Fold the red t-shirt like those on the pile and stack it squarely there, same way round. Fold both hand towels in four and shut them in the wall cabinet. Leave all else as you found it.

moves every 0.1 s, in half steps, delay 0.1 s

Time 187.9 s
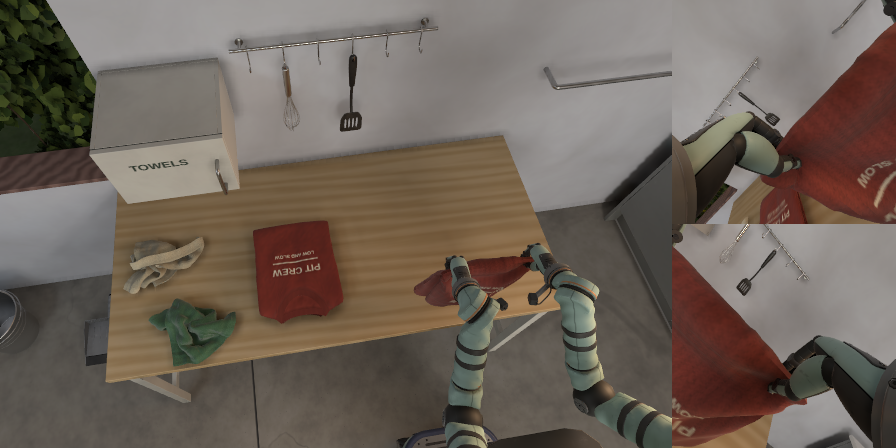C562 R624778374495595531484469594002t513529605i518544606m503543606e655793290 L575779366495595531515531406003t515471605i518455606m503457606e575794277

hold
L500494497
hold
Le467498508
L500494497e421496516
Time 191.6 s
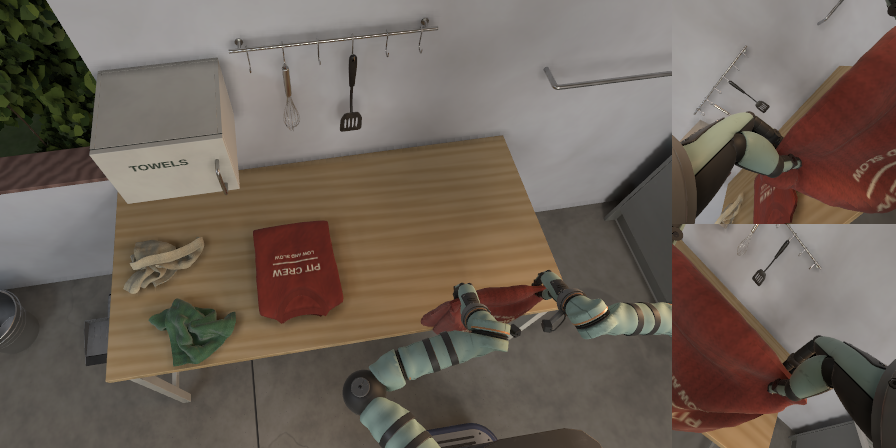C562 R628778352497599517484483597002t513529605i518544606m503543606e707751319 L578778344497599517516517403003t515471605i518455606m503457606e515752286

R508496448491502497500 L508496448489500498500
R509498447489502498500 L508496448489500498500
R511496449490500500500 L511496449489500498500
R509496450490500500500 L511496449490500500500
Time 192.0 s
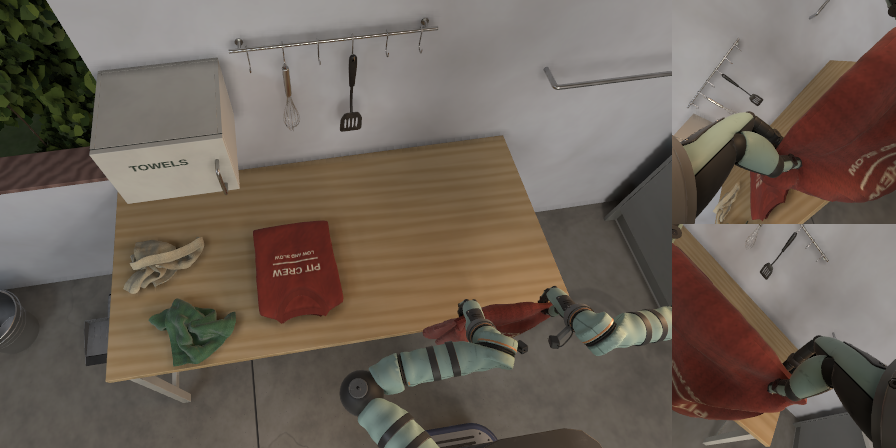C562 R630778340498600509484491598002t513529605i518544606m503543606e708747319 L580778332499600508516508402003t515471605i518455606m503457606e513749286

R508498448489500498500 L509498450490500500500
R507496458491500497500 L507496458492500499500
R505496472493500497500 L504496471492500499500
R504498478494500499500 L504498478
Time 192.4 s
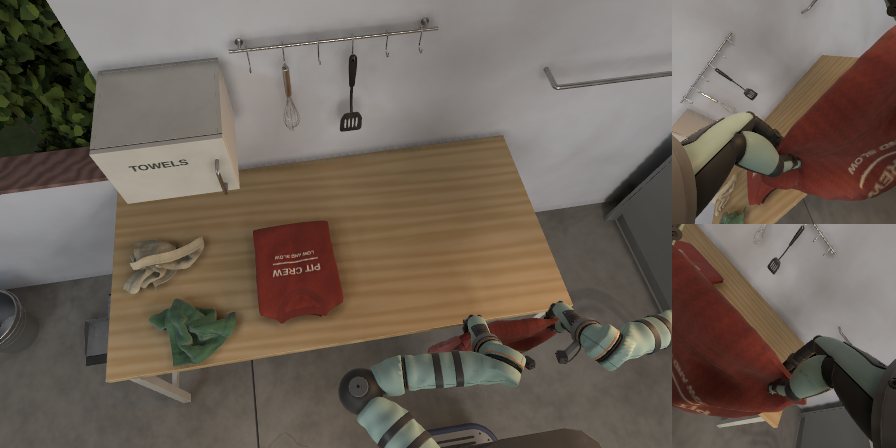C562 R631778331500600503484497599002t513529605i518544606m503543606e708743320 L582778323500600502516502401003t516471605i518455606m503457606e513745286

R503496481494500499500 L503496481494500499500
R502496486 L502496486
R501496492497500500500
hold
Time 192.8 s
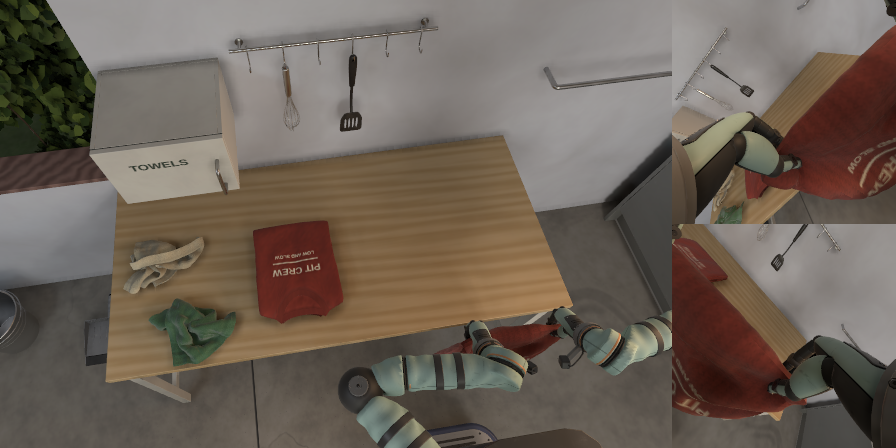C562 R632778328500600500484500599002t513529605i518544606m503543606e708742320 L582778320500600500516500401003t516471605i518455606m503457606e512744286

hold
hold
hold
R500498497
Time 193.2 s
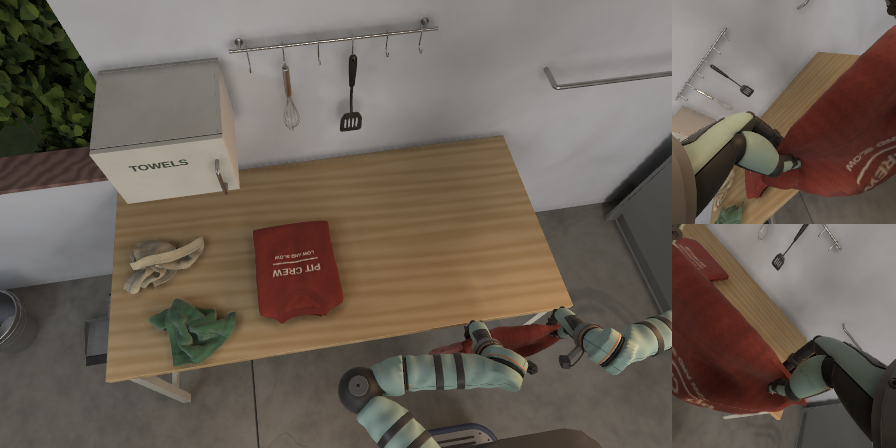C562 R632778328500600499484501599002t513529605i518544606m503543606e708741320 L582778320500600500516500401003t516471605i518455606m503457606e512744286

hold
hold
hold
hold
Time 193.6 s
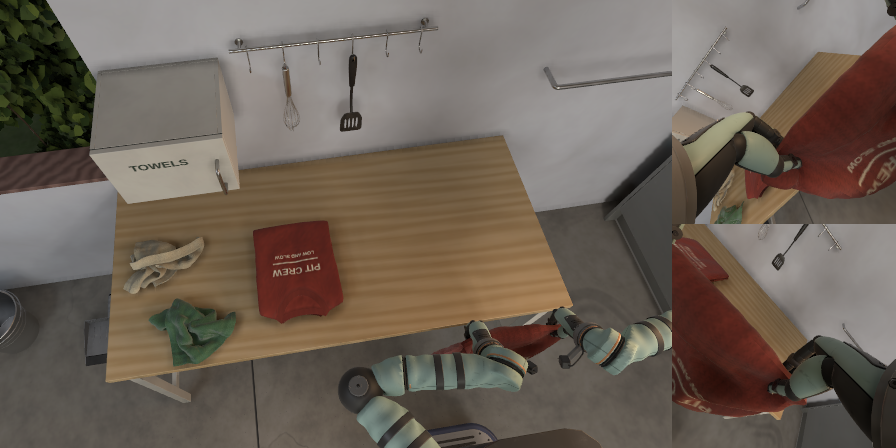C562 R632778328500600499484501599002t513529605i518544606m503543606e708742320 L582778320500600500516500401003t516471605i518455606m503457606e512744286

hold
hold
hold
hold
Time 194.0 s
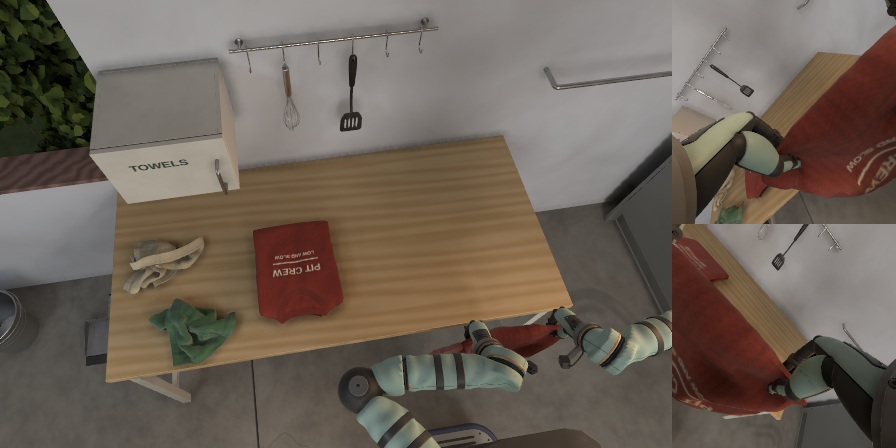C562 R632778328500600499484501599002t513529605i518544606m503543606e708742320 L582778320500600500516500401003t516471605i518455606m503457606e512744286

hold
hold
hold
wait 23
B500501500
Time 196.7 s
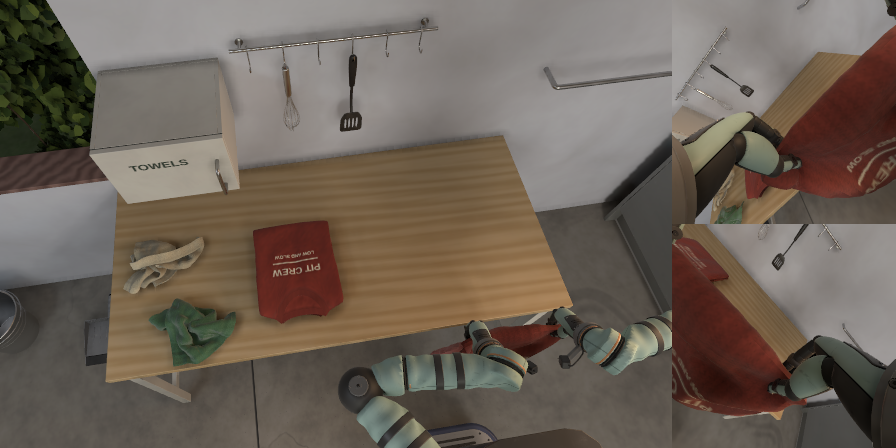C562 R632778328500600499484501599002t513529605i518544606m503543606e708742320 L582778320500600500516500401003t516471605i518455606m503457606e512744286

B502506500
B504513500
B507521500
B510528500
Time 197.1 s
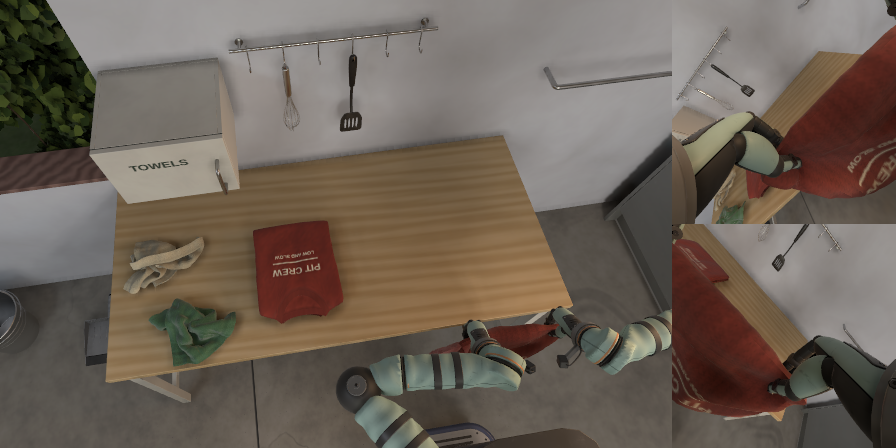C562 R629778328500600500484500599002t513529605i518544606m503543606e705742321 L580778321499600500516500401003t516471605i518455606m503457606e510744287

B512534500
B514541500
B516547500
B517551500
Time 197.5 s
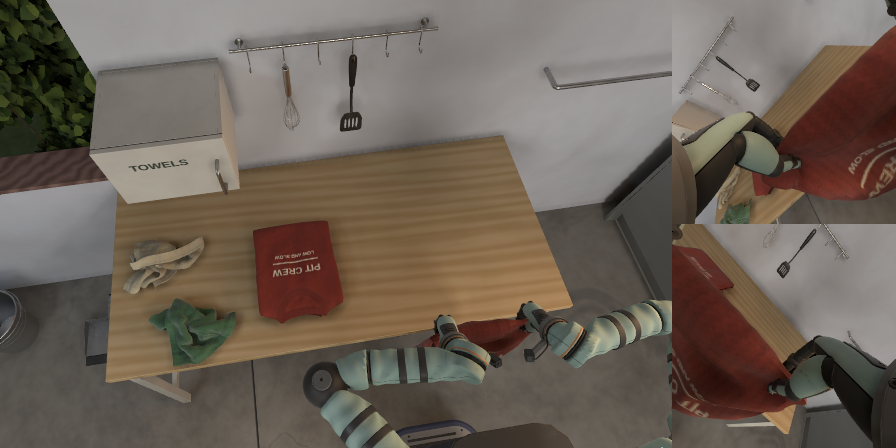C562 R611778332500600499484501599002t513529605i518544606m503543606e689742324 L561778324500600500516500401003t516471605i518455606m503457606e494744289

B519555500
B520559500
B521563500
B522565500
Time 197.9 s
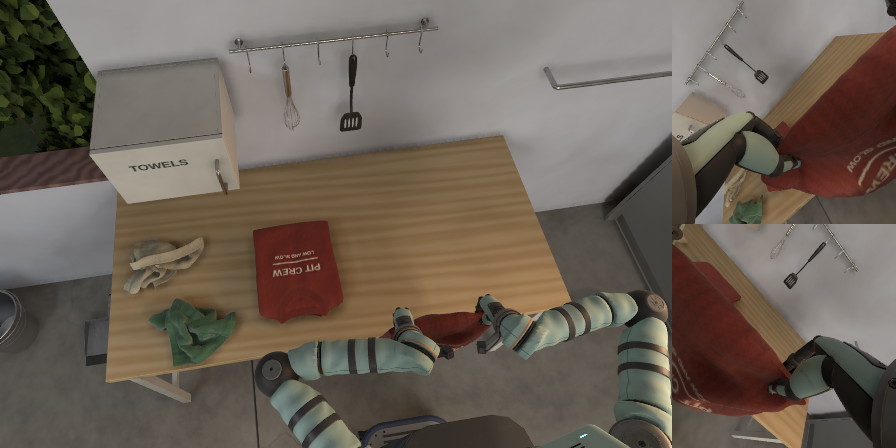C562 R582778337500600499484501599002t513529605i518544606m503543606e658742329 L532778329500600500516500401003t516471605i518455606m503457606e462744295

B523566500
B523567500
B522567500
B522565500
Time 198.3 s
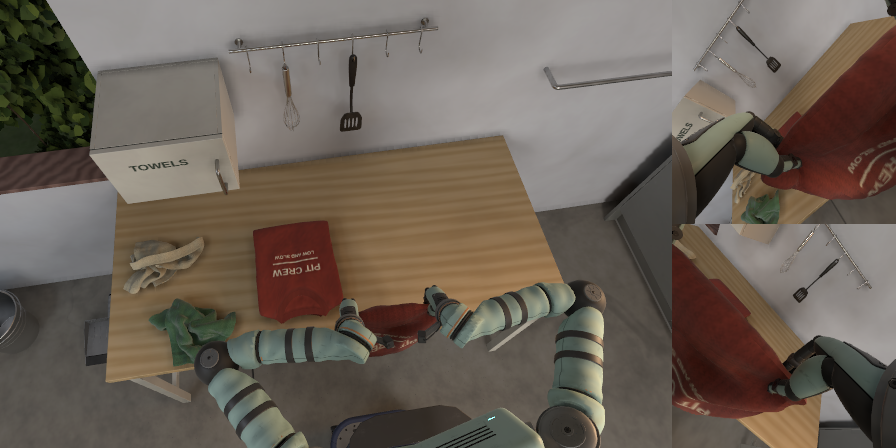C562 R550778342500600499484501599002t513529605i518544606m503543606e627742334 L501778334500600500516500401003t516471605i518455606m503457606e431744300

B522563500
B521560500
B519557499
B518553499
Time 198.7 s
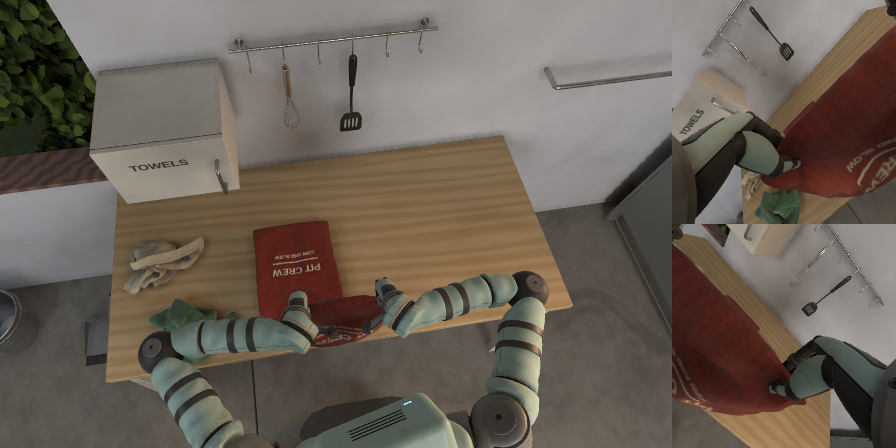C562 R525778346500600499484501599002t513529605i518544606m503543606e605742338 L476778339500600500516500401003t516471605i518455606m503457606e410743304

B516548500
B514543500
B512537500
B511530500
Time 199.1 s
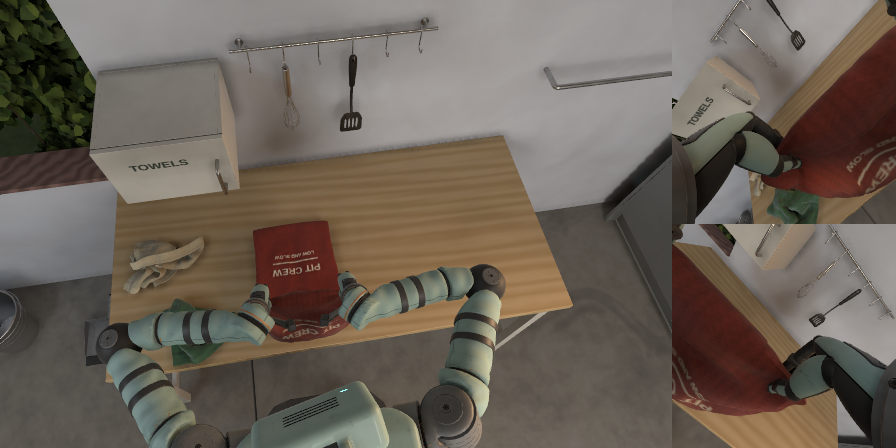C562 R503778350501600499484501599002t513529605i518544606m503543606e583742342 L454778342500600500516500401003t516471605i518455606m503457606e387743308

B508523500
B505516500
B503509500
hold
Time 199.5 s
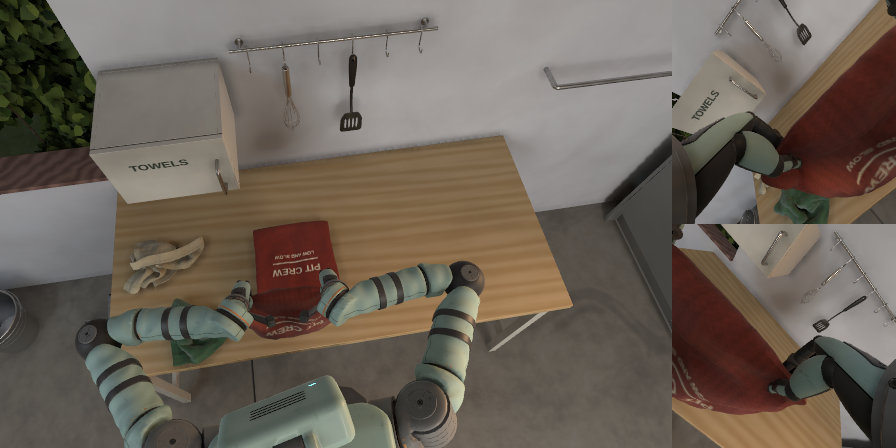C562 R494778352501600499484501599002t513529605i518544606m503543606e572742343 L444778344500600500516500401003t516471605i518455606m503457606e376743310

hold
hold
hold
hold
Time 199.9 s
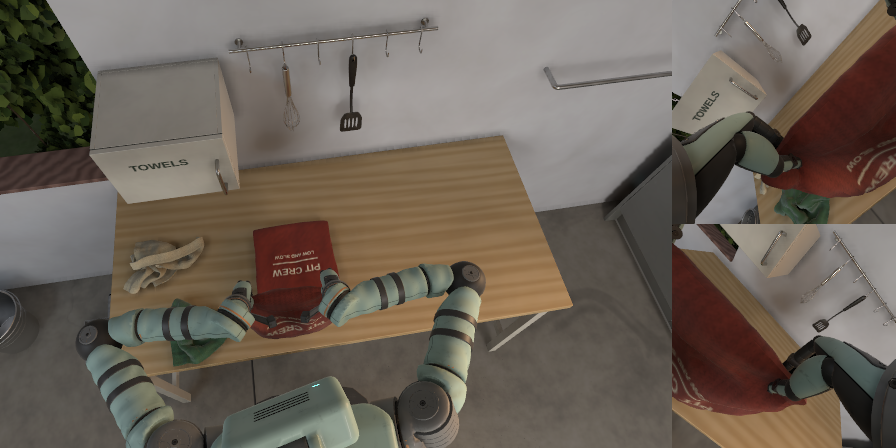C562 R495778351500600500484500599002t513529605i518544606m503543606e571742344 L446778344500600500516500401003t516471605i518455606m503457606e375743310

L496498498
hold
hold
hold
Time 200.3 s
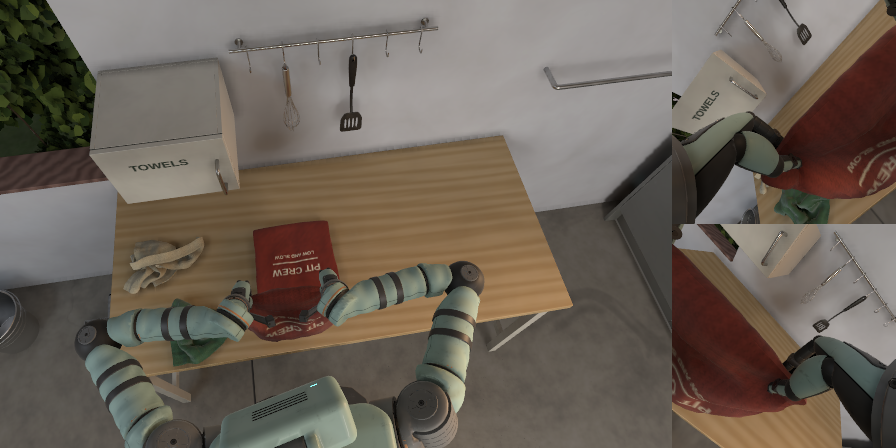C562 R494778352500600499484501599002t513529605i518544606m503543606e571742344 L445778344500600500516500401003t516471605i518455606m503457606e375743310

hold
hold
hold
R499504498e501484502 L500504497e498484501
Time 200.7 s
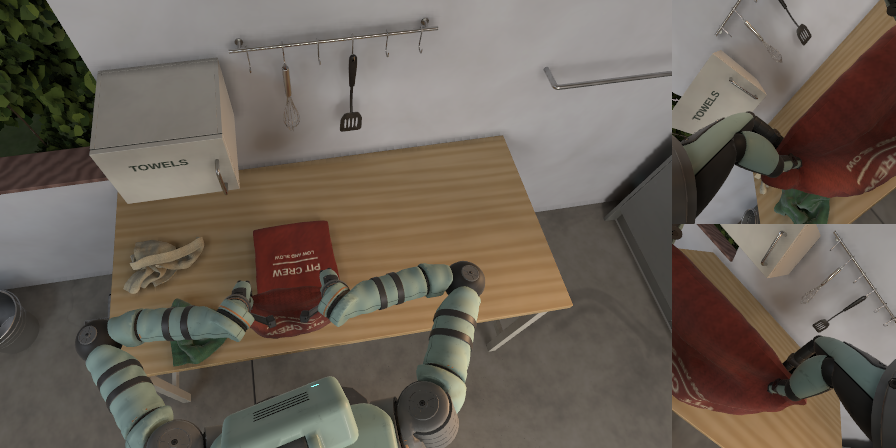C562 R495778352500600499484501599002t513529605i518544606m503543606e571742344 L445778344500600500516500401003t516471605i518455606m503457606e375743310

R499518498e502466503 L500518497e495468503
R500532497e502472503 L500532497e495474503
R502544496e500492503 L499544498e497494502
R502548499e497502502 L500548500e500504503
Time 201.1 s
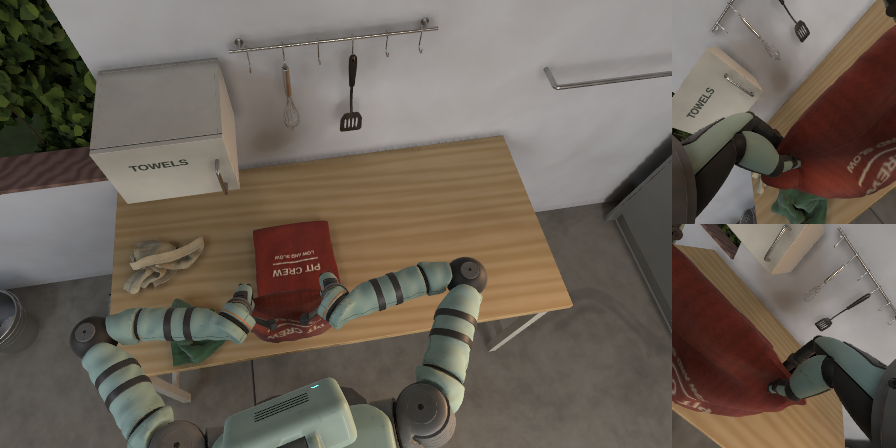C562 R494786351500600500484500599002t513529605i518544606m503543606e571737345 L445786344500600500516500401003t516471605i518455606m503457606e375739311

R500546500e495506503 L500546497e502508506
R500542497e495508503 L500540497e503512505
R502532496e496504501 L500532497e502508503
R500514497e497494500 L500516497e504496502
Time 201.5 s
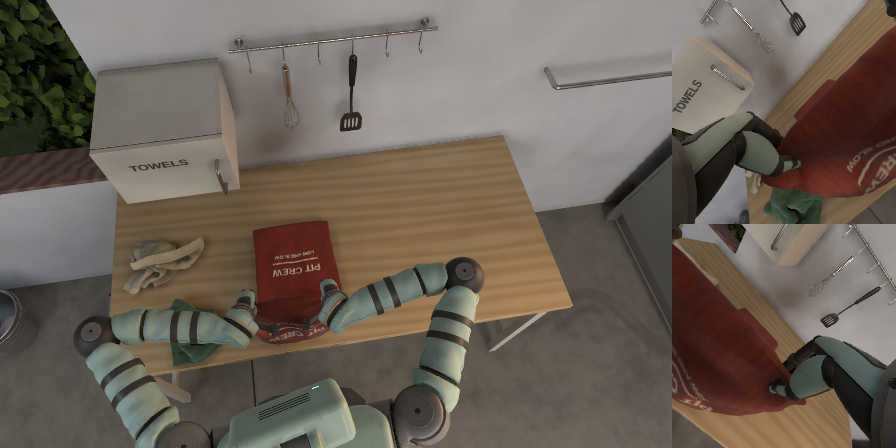C562 R494796352500600500484500599002t513529605i518544606m503543606e570739345 L445795344500600500516500401003t516471605i518455606m503457606e375741312

Re496490498 Le504492502
hold
hold
hold
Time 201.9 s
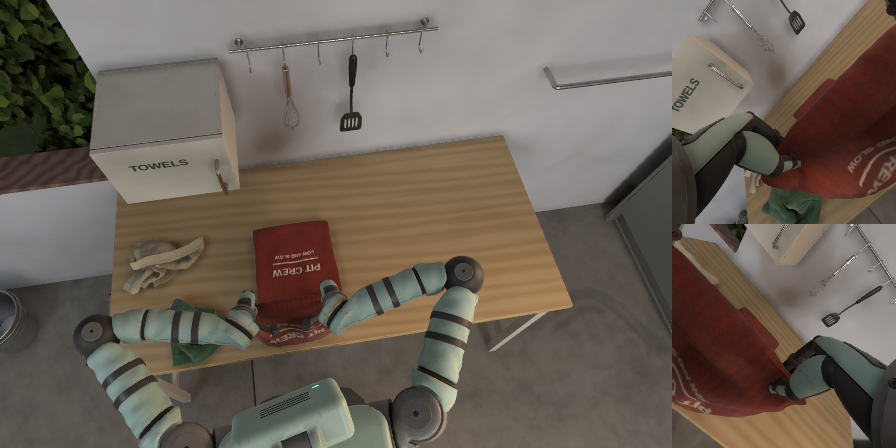C562 R494797352500600500484500599002t513529605i518544606m503543606e569737345 L445797344500600500516500401003t516471605i518455606m503457606e375740312

hold
R506506501 L506506501
R509514503 L509512503
R513516505 L512516504
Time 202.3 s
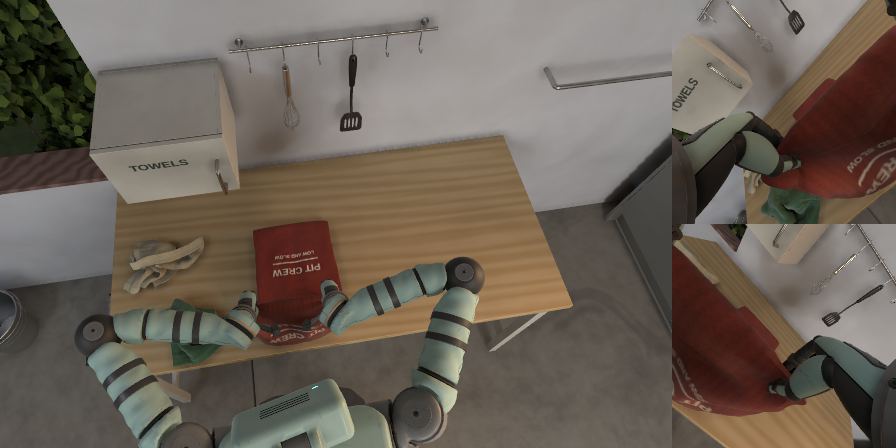C562 R495798352500600499484501599002t513529605i518544606m503543606e570738345 L446798344500600500516500401003t516471605i518455606m503457606e376741312

R512516506 L512516504
R506518508 L507518507
R500520510 L500520510
R498520511 L496520512
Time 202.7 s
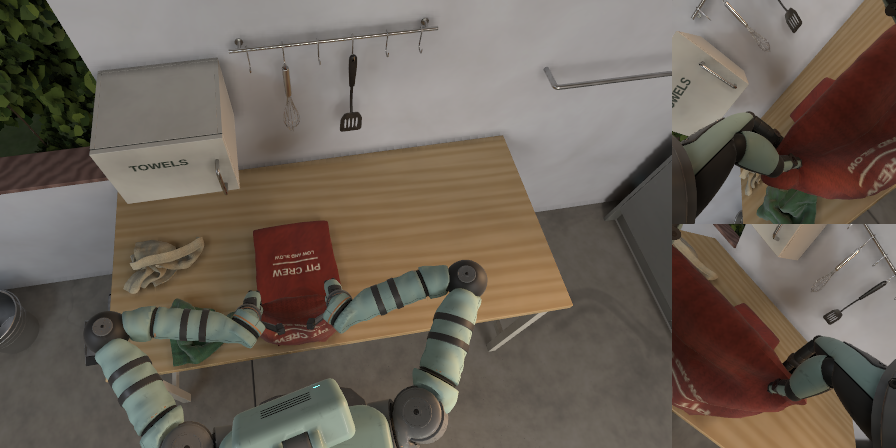C562 R497802354500600499484501599002t513529605i518544606m503543606e572741344 L448802346500600500516500401003t516471605i518455606m503457606e378744315

R496520512 L496520512
R498520511 L496520512
R500518510 L498518511
R500512507 L499510506
